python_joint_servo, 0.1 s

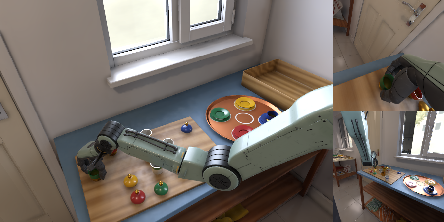R joints -38 32 69 -8 -65 13, 648 433 806, 0 0 -100, 90 44 0, 47, tips 19 22 149, 31 88 150, 8 89 150, -13 48 79. Torso joints 616. Base. Camera -27 502 1543, 69 -41 -60, -54 -84 -4
arm.servo_j([-0.661, 0.560, 1.204, -0.139, -1.134, 0.222])
arm.gripper.move(0.047)
arm.move_thumb(0.019, 0.022, 0.149)
arm.move_index(0.031, 0.088, 0.150)
arm.move_middle(0.008, 0.089, 0.150)
arm.move_ring(-0.013, 0.048, 0.079)
torso.move(0.616)
base.move(0.000, 0.000, 0.000)

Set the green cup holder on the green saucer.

arm.servo_j([-0.661, 0.560, 1.207, -0.139, -1.137, 0.222])
arm.gripper.move(0.032)
arm.move_thumb(0.020, 0.029, 0.148)
arm.move_index(0.031, 0.085, 0.150)
arm.move_middle(0.008, 0.086, 0.149)
arm.move_ring(-0.013, 0.048, 0.076)
